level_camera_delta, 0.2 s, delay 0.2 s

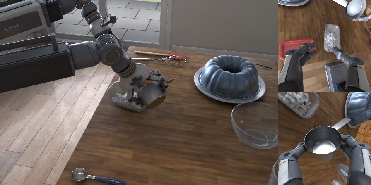R 38 548 724, 50 82 28, 80 -56 23, 71, tips 0 -47 146, 12 41 146, -12 41 146. L -96 525 949, 50 76 -42, -43 -20 -88, 41, tips 0 30 145, 12 -29 147, -12 -28 146. Camera 686, 0 60 80, 100 1 0

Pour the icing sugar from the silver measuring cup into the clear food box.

R529514442544535522485t500517499i500488499m500487499 L507490496500500500501t500500500i500500500m500500500
